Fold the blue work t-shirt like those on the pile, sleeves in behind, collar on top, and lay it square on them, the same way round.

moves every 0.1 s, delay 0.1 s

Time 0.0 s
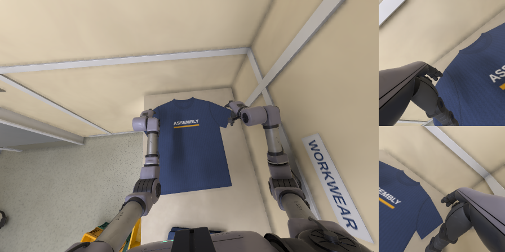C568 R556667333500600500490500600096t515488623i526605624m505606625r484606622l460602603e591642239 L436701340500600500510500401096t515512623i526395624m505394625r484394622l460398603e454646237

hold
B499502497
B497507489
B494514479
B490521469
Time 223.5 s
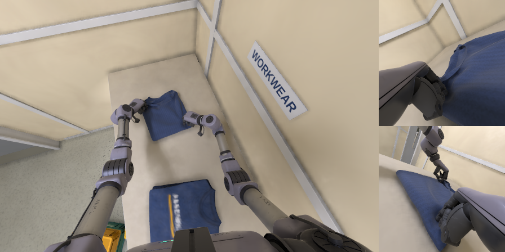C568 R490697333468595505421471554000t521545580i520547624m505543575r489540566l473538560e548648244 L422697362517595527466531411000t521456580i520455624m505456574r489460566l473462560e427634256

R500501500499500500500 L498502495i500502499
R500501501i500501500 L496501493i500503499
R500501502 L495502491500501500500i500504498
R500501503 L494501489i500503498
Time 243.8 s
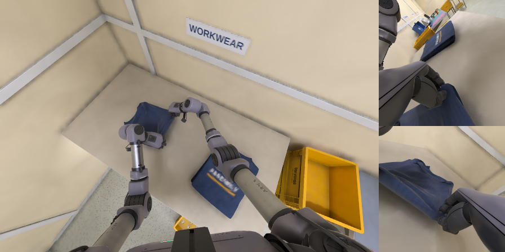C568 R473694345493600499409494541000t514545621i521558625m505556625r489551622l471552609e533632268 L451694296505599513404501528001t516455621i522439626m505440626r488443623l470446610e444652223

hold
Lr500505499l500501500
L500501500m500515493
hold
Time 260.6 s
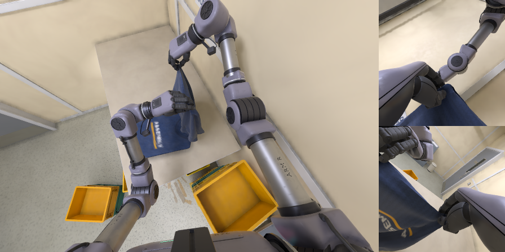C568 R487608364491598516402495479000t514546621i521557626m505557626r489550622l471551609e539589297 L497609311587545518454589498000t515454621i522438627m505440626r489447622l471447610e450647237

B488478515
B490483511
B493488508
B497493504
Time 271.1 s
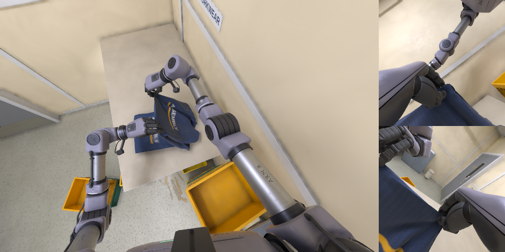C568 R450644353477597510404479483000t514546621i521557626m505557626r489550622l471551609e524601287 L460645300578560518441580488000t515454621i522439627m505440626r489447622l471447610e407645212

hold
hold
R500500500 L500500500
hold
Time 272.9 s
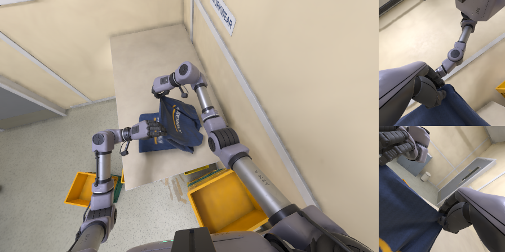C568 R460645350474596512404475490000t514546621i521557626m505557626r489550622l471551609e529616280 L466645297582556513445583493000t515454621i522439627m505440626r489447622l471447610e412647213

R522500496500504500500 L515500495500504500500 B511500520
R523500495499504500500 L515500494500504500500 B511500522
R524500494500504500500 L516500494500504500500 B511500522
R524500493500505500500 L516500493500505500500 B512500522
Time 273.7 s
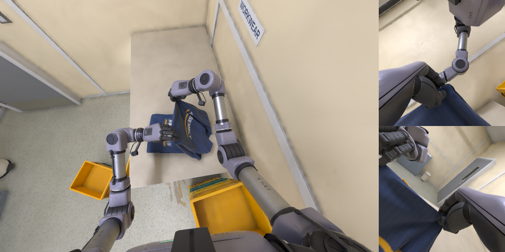C568 R481645345476596516403475504000t514546621i521557626m505557626r489550622l471551609e540631269 L480645291583556501444583500000t515454621i522439627m505440627r489447622l471447610e428652215

R524500491500505500500 L515499492499505500500 B512500523
R524500491500504500500 L516499491500504500500 B512500523
R523500490500504500500 L515500491500504500500 B512500522
R522500490500504500500 L514500492500505500500 B511500521
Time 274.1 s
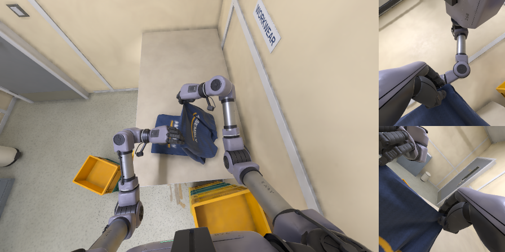C568 R492645340477596517404475511000t514546621i521557626m505557626r489550622l471551609e547637264 L487645287583556496444583503000t515454621i522439627m505440627r489447622l471447610e436653215

R520500491500504500500 L513500493500504500500 B510500520
R518500491499504500500 L512500492500504500500 B509500518
R517500491499503500500 L510500492500504500500 B509500517
R516500493500503500500 L510500494500503500500 B508500516
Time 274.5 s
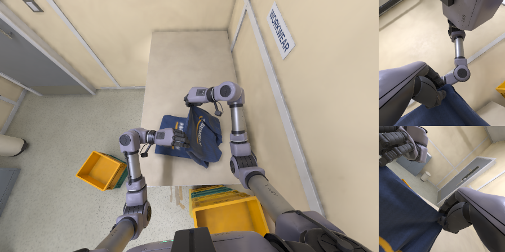C568 R501645336478596518405475517000t514546621i521557626m505557626r489550622l471551609e554641260 L493645283582556490445583507000t515454621i522439627m505440627r489447622l471447610e444653215

R514500493500503500500 L509500494500503500500 B507500514
R512500493500502500500 L507500494 B506500512
R510501495500502500500 L506499496500502500500 B506500510
R507500496 L505499497 B505500508
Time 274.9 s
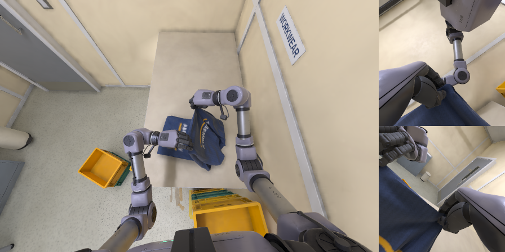C568 R507645333479596520405475521000t514546621i521557626m505557626r489550622l471551609e560643256 L496645281582556487445583509000t515454621i522439627m505440627r489447622l471447610e450653214

R506500497500501500500 L504500498500501500500 B503500506
R504500498 L502500497 B501500504
hold
L500500500
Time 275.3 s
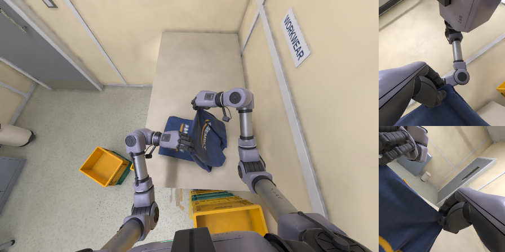C568 R509645332479596520406475522000t514546621i521557626m505557626r489550622l471551609e562643255 L498645280582556486445583510000t515454621i522439627m505440627r489447622l471447610e452653214

hold
hold
hold
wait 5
R494502501499499498500 L495502500500500501500
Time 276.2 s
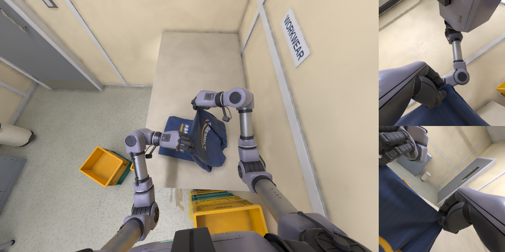C568 R509645332479596520406475522000t514546621i521557626m505557626r489550622l471551609e562643255 L498645280582556486445583510000t515454621i522439627m505440627r489447622l471447610e452653214

R488505501498499496500 L489505501501500503500
R485506502498499496500 L486506502501500504500
R486506502498499496500 L487506501501499504500
R486507502497498495500 L488506501501499503500
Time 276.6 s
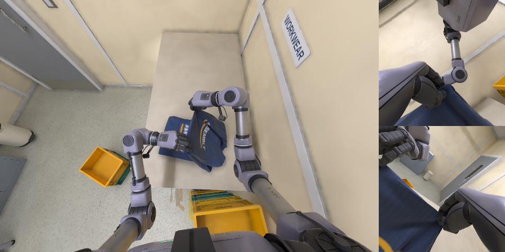C568 R504647333484597517404481521000t514546621i521557626m505557626r489550622l471551609e555643257 L493648280579560487441580511000t515454621i522439627m505440626r489447622l471447610e447653214

R486507502497498496500 L487507501500500503500
R486507502498499496500 L487507502500500504500
R486508502498499495500 L487508501501500504500
R485509502498499496500 L487508501501500504500
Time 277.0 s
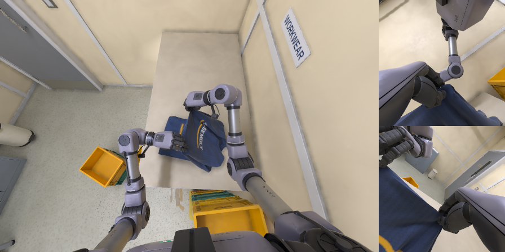C568 R498651333490599513403488519000t514546621i521557626m505557626r489550622l471551609e547641259 L488651281576564488437577511000t515454621i522439627m505440626r489447622l471447610e440653214

R486508502498499496500 L487508502501499504500
R487509502498499496500 L488509502501499504500
R486510502498499498500 L487510502501500503500
R486511503498500499500 L487511502501500503500
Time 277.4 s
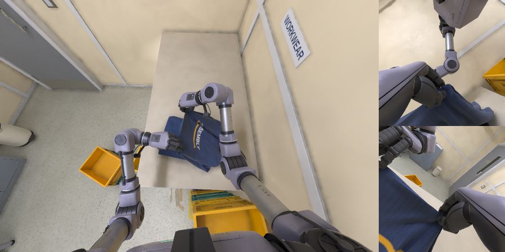C568 R492655334496600509402494518000t513546621i521557626m505557626r489550622l471551609e541639260 L482655282572568489433573512000t515454621i522439627m505440626r489447622l471447610e435653215

R487511503498500498500 L487511502500500504500
R487512503498500498500 L487511502500500504500
R486512503498501498500 L487512503501500504500
R487512503498501498500 L487513502501500504500
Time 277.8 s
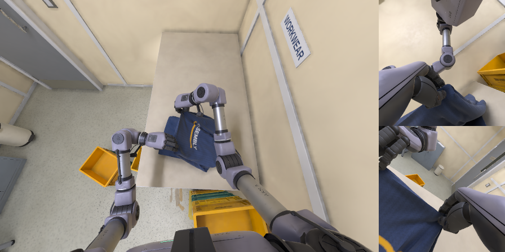C568 R487660335498600506402497518000t513546621i521557626m505557626r489550622l471551609e538638261 L477659283569571489430570512000t515454621i522439627m505440626r489447622l471447610e432652215

R487512503498500499500 L487513502501500504500
R488512503498500499500 L488512503501499504500
R488513503498500498500 L489511503501499504500
R488513503 L489512502501500503500
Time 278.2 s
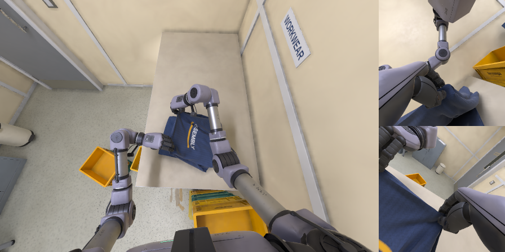C568 R481666336501600502402501519000t513546621i521557626m505557626r489550622l471551609e533635263 L470666284565576491425565513000t515454621i522439627m505440626r489447622l471447610e428652216

R489512502500499500500 L489513502500500503500
R490513502 L490513502500500503500
R490513502500499500500 L490513501501500502500
R490513502 L490513501501500502500
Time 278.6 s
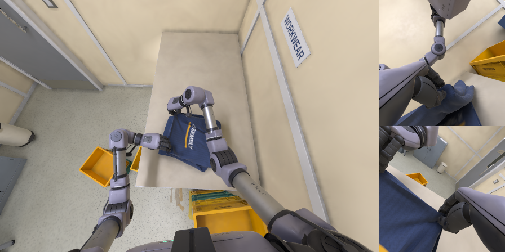C568 R476672337502600501402502518000t513546621i521557626m505557626r489550622l471551609e531634264 L466672285562578491423562513000t515454621i522439627m505440626r489447622l471447610e425651216

R490513502500499501500 L490513502500500503500
R491512502 L491512502500499503500
R491513502500499500500 L491512502501499503500
R491513501499499500500 L491513501501500503500
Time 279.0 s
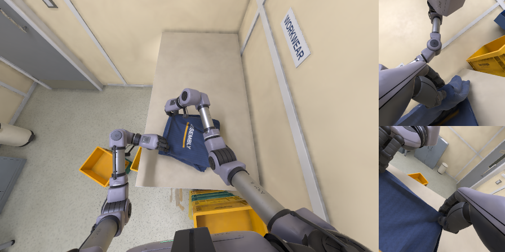C568 R472677338502600501401501517000t513546621i521557626m505557626r489550622l471551609e530632265 L462677286559580491421560513000t515454621i522439627m505440626r489447622l471447610e424651217

R492512502 L492512502
R493511502 L493511502501500502500
R493512502 L493512501500500503500
R493512501500500499500 L493512501
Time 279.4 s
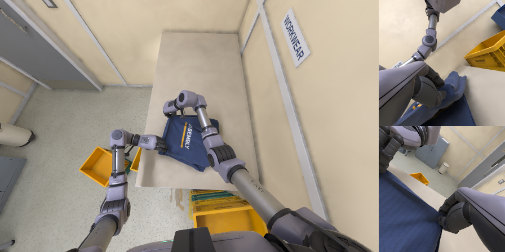C568 R469682339502600500401502516000t513546621i521557626m505557626r489550622l471551609e529630268 L458682286557582492419557514000t515454621i522439627m505440626r489447622l471447610e423650218

R493511502 L493511501501500502500
R493511501500501500500 L493511501
R493511501 L494511501500499502500
R494511501 L495510501500499502500
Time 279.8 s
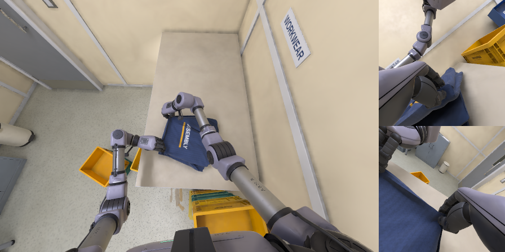C568 R466688339503600499401503516000t513546621i521557626m505557626r489550622l471551609e527626271 L455688287554584493418555514000t515454621i522439627m505440626r489447622l471447610e423650220

R495509502501501499500 L495509501501500502500
R497506501 L497506501
R499502500500500500500 L499502500500500501500
R500500500
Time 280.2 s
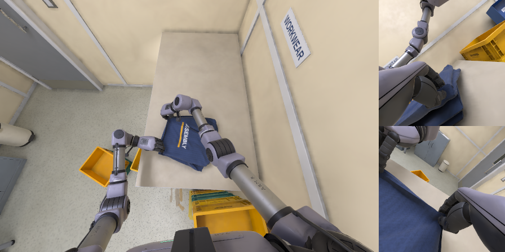C568 R464692340504600500402504517000t513546621i521557626m505557626r489550622l471551609e527624273 L454692287553585493417553514000t515455621i522439627m505440626r489447622l471447610e423650220

hold
hold
R499503500500500501500 L499503500
R499507500500500502500 L498506500
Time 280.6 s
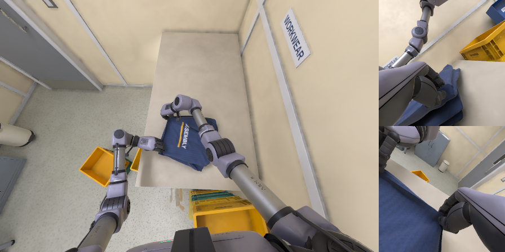C568 R464692340503600500402503517000t513546621i521557626m505557626r489550622l471551609e527624273 L453692287552585493416553514000t515455621i522439627m505440626r489447622l471447610e423650220

R499507501500500502500 L498506501
R498505501500500502500t507533479 L498505500t506467480i498529487r501507497
R498503500501500503500t506525487i498481492m500489495r500502500l500502500 L498503500500500500500t504475487i498523490m500513494r500504498l500499500
R498501500501500503500t503506498i499491497m500495498r500505500l499505500 Lt502494498i499512496m500507497r500499499l499496500
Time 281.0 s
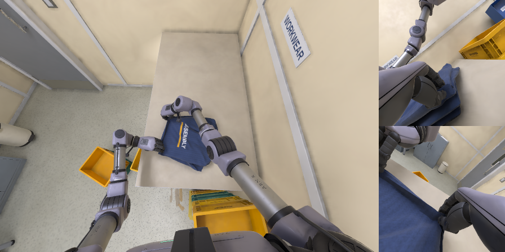C568 R463694340499600500401499517000t513546621i521557626m505557626r489550622l471551609e527623274 L453694287553585493416553514000t515455621i522439627m505440626r489447622l471447610e423649221

R498501500501500503500t502490502i500502499m500502499r499508500l498508500 Lt501509503i500502499m500501499r499494499l499493500
R498500501502500503500t502491502i500500499m500500499r499506500l499505500 Lt500509503i500503499m500503499r500496499l499495500
R498500500502501503500t502487503i500503500m500503500r499506500l499506500 L500500500t500511502i500499499m500499499r499493500l499495500
R498500499501501503500l499503500 Lt500506501i500500499m500500499r500498500l500498500
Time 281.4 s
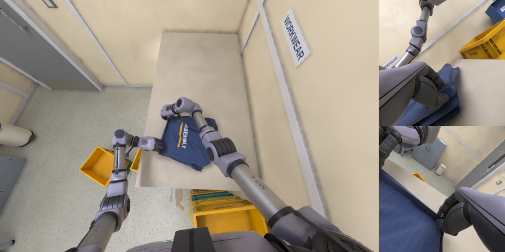C568 R462695340495600503402494518007t516536624i521558625m505558625r488558622l470559609e528625273 L453694287552585493416553514009t515465625i521441626m505441625r488441622l469441610e423649221

R498500500501500503500t500493500i500505500m500505500r500505500l499506500 Lt500507500i500496500m500496500r500497500l499496500
R498501500501500503500t499500500i500501500m500501500r500501500l500502500 Lt500500499i500499500m500499500r500499500l500498500
R497500500501500503500t499498500i500504500m500504500r500504500l499504500 Lt500502499i500496500m500496500r500496500l499496500
R498500500501500502500t499499500i500502500m500502500r500502500l500502500 L499500500t500499500i500498500m500498500r500498500l500498500
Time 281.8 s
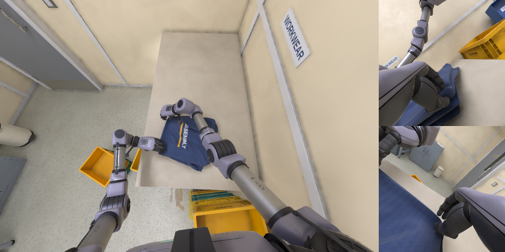C568 R461695340491600504402490518015t515531625i522561625m505561625r488561622l469563609e528626272 L453694287552585493416553514016t515470624i522439625m505439625r488438622l469438610e423649221

R498500501501501503500t500496500i501505500m500505500r500505500l499505500 Lt500503500i500495500m500495500r500496500l499495500
R498500501502501503500t500499500i500501500m500501500r500501500l500501500 Lt500501500i500497500m500498500r500498500l500498500
R498499500502501504500t500497500i500503500m500503500r500503500l499503500 L497500500t500505500i500495500m500495500r500495500l499495500
R497498499502501506500t500499500i500501500m500501500r500501500l500501500 L494499501500500499500t500502500i500498500m500498500r500499500l500499500
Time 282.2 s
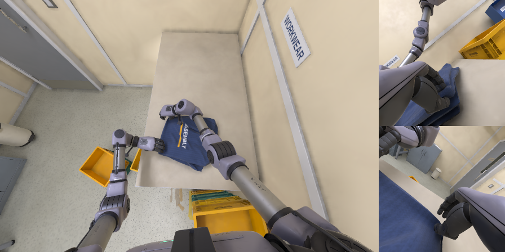C568 R460694340486599507403485519022t515528625i522565625m505565625r488565622l468567609e528628270 L452694287552585493416553514023t515472624i522434625m505434625r487433622l468433610e422649221

R497497500502502507500t500496500i500505500m500504500r500505500l499504500 L491499502t500504500i500496500m500496500r500496500l499496500
R498495500502502507500t500499500i500501500m500501500r500501500l500501500 L488498502500500499500t500502500i500499500m500499500r500499500l500499500
R499493500502502507500t500496500i500504500m500504500r500504500l499503500 L486497503499500498500t500505500i500496500m500496500r500495500l499496500
R498491500502502507500t500499500i500501500m500501500r500501500l500501500 L486497503t500502500i500498500m500498500r500498500l500499500
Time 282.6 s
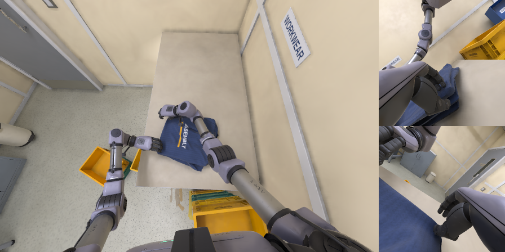C568 R458692341477597510405475520027t515526625i522568625m505568625r487568622l467569609e529630267 L448693288554584493417554514029t515475624i522431625m505431625r487431622l467430610e420648223

R499490500501502507500t500496500i500504500m500504500r500504500l499504500 L487497503500500499500t500503500i500496500m500496500r500497500l499497500
R500489500501502506500t500499500i500501500m500501500r500501500l500501500 L488497502i500498500m500498500
R502485501501503505500t500496500i500504500m500504500r500504500l499503500 L490495501499498500500t500503500i500498500m500497500r500497500l499497500
R502480502500503504500t500499500i500501500m500501500r500501500l500501500 L492493501499496501500m500499500r500498500
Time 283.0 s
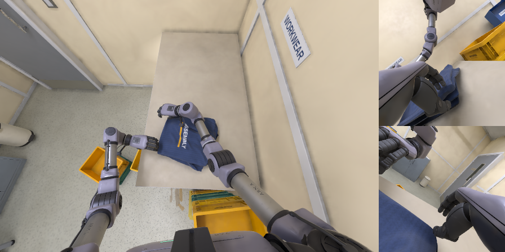C568 R458686341467594513409465523034t515523625i523572625m505572625r487572622l467573609e529635262 L442692289555583493418556513037t515479624i523427625m505427625r487427622l466426610e415646224

R503478502499504503500t500496500i500503500m500504500r500503500l499503500 L494491501499495502500t500502500i500498500m500498500r500498500l500498500
R505477503498504502500t500499500i500501500m500501500r500501500l500501500 L494488501498495502500t500502500
R506479503497506501500t500496500i500503500m500503500r500503500l499503500 L494485501498495502500i500498500m500498500r500498500l500498500
R508482504496508499500t500499500i500501500m500501500r500501500l500501500 L494483501499494502500t500502500
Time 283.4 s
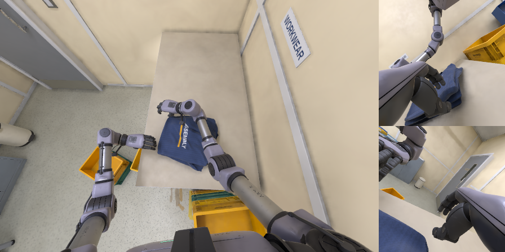C568 R460677342465593513412463531040t515520625i523574625m505575625r487575622l466575609e530637259 L439686290553585495415553505041t515481624i523425625m505425625r487425622l466424610e410645220

R512485504495509498500t500497500i500502500m500502500r500502500l499502500 L495481500499494501500i500498500m500498500r500498500l500498500
R515487505495508499500t500499500i500501500r500501500l500501500 L495481500498495501500t501502500
R518488506495508499500t500497500i500502500m500502500r500502500l500502500 L496478501498495501500i500498500m500498500l500498500
R517490506495508498500 L497479501499495501500m500499500r500499500
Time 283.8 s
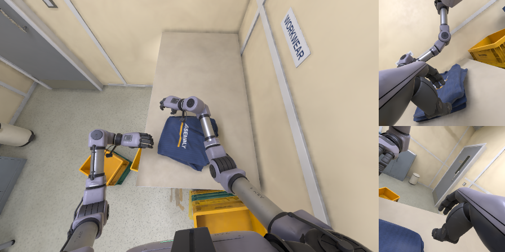C568 R465671344468594511416467543044t515518625i523576625m505576626r487576622l466577610e531638258 L437679290551586497414551498045t515483624i523423625m505423625r487423622l466423610e406644217

R510494503497505499500 L498487500t500501500
R504498501499502500500
L500499500500500500500
hold
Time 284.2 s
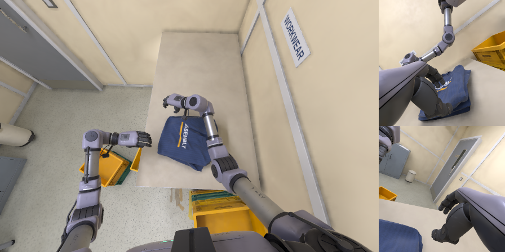C568 R469669345470595509419470550047t514516625i523577625m505578626r487577622l465578610e533639258 L436674290551586498414550494046t515484624i523422625m505422625r486422622l465422610e402642214

hold
R505499499500501499500 L501499506499495501500
R511498499499503499500 L501497511497489502500
R515499499498504499500 L501496513497487503500
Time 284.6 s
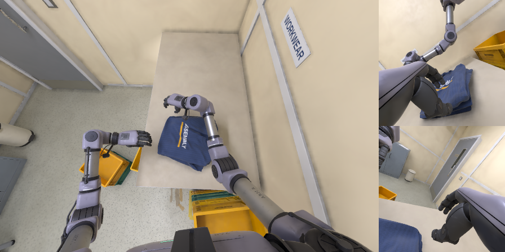C568 R471669345471595509419470551047t514516625i523577625m505578626r486577622l465578610e534639257 L436674292550587500414549489046t515484624i523422625m505422625r486422622l465422610e402642214

R514498498498504499500 L501496512497487503500
R514498499499504499500 L501496513497487503500
R514498499499503499500 L501496513497487503500
R514498499498503499500 L501496513497487503500
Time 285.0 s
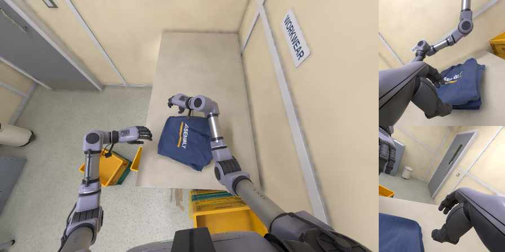C568 R477668344473596509422473556047t514516625i523577625m505578626r487577622l465578610e537642255 L437672298545589504416544470046t515484624i523422625m505422625r486422622l465422610e402643212

R513498499498504499500 L501496513498487503500
R514498499499504498500 L500496513498487503500
R514498498499504498500 L501496512497487503500
R514498498499504499500 L502496513497487503500
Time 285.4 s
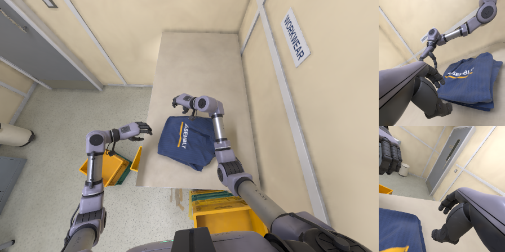C568 R484667343476597508425476562047t514516625i523577625m505578626r487577622l465578610e541643253 L437670305539592509422538450046t515484624i523422625m505422625r486422622l465422610e405645211

R514498499499503499500 L501496513497487503500
R514498499498503499500 L501496513497487503500
R513498499498504499500 L501496513498487503500
R513498499499504499500 L501496513498487503500
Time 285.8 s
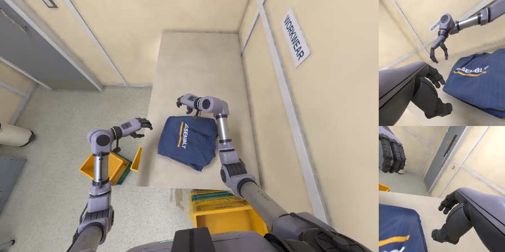C568 R490666343477597507428478566047t514516625i523577625m505578626r487577622l465578610e544644252 L437669310534593512431533435046t515484624i523422625m505422625r486422622l465422610e410647211

R514498499499504499500 L501496513497487503500
R514498499498504499500 L502496514497488504500
R514498499498504499500 L502496513497488504500
R514498499499503499500 L501496513497487503500
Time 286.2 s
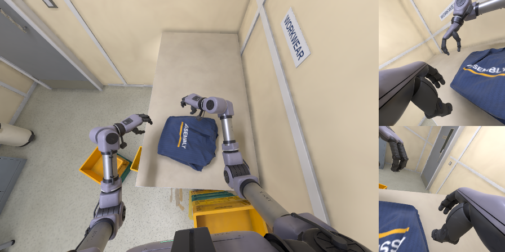C568 R497665342479598506432481571047t514516625i523577625m505578626r486577622l465578610e548646251 L437667316526596513445526420046t515484624i523422625m505422625r486422622l465422610e422650216

R514498499499503499500 L501496513497487503500
R513498499498504498500 L501496513497488503500
R514498499498504498500 L501496514497487504500
R514498498499504499500 L502497514497487504500
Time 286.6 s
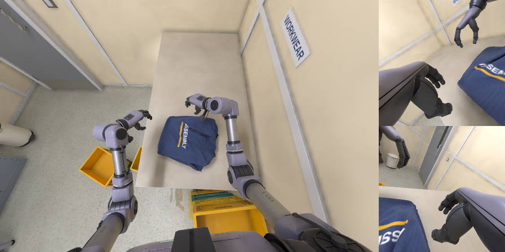C568 R503664342481598505436484575047t514516625i523577625m505578626r487577622l465578610e552646251 L437665322519597513461520410046t515484624i523422625m505422625r486422622l465422610e434651221

R514498498499504499500 L502496514497487503500
R513498499499503499500 L501496513497488503500
R512498500499503499500 L501496512497489504500
R508499499 L502498508498493503500
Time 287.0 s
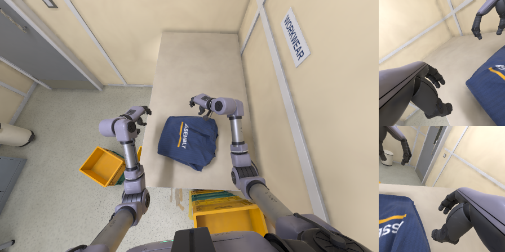C568 R509663341483598505440486579047t514516625i523577625m505578626r486577622l465578610e557647250 L437663328512599511478514403046t515484624i523422625m505422625r486422622l465422610e445650228

R503500499
hold
hold
hold
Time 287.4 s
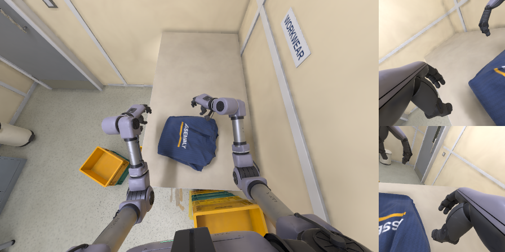C568 R510663341483598505440486579047t514516625i523577625m505578626r487577622l465578610e557647250 L438663329511599511480513403046t515484624i523422625m505422625r486422622l465422610e447650229

B500502497
B500506492
L499500500 B500510486
B500515480
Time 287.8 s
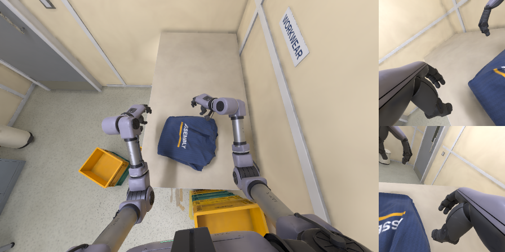C568 R509663341483598505440486579047t514516625i523577625m505578626r486577622l465578610e557647250 L438663329511599511480513403046t515484624i523422625m505422625r486422622l465422610e447650229

B500519475
R499500500 B500522470
B500526464
B501530459
